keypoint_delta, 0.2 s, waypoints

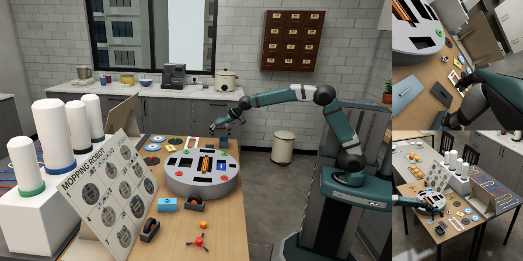R 148 530 1273, 0 97 25, -99 -3 10, 70, tips 15 4 124, 23 89 126, 7 89 126. Base. Camera 1495, 1 37 93, 100 -2 0

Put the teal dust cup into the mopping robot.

R527522569510495511502497513t500499500i500500500m500500500 B499500500
